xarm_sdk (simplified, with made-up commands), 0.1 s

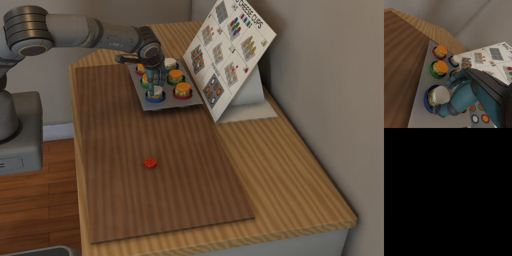R 506 90 72, 0 0 -100, 50 86 0, 49, tips 13 8 105, 18 70 106, 3 70 106. Base. Camera 286 -1123 788, 22 79 -57, 97 -25 3
arm.set_servo_cartesian([505.9, 89.8, 71.7, -179.8, 0.2, 149.8])
arm.set_gripper_position(521)
arm.move_thumb(13.1, 8.0, 104.6)
arm.move_index(17.7, 69.8, 105.6)
arm.move_middle(3.2, 70.2, 105.7)
base.move(0.0, 0.0, 0.0)

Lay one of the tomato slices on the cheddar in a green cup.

arm.set_servo_cartesian([504.9, 85.1, 80.3, -179.8, 0.2, 149.8])
arm.set_gripper_position(519)
arm.move_thumb(13.0, 7.6, 104.6)
arm.move_index(17.7, 70.0, 105.6)
arm.move_middle(3.2, 70.4, 105.7)
base.move(0.2, 0.1, 0.0)
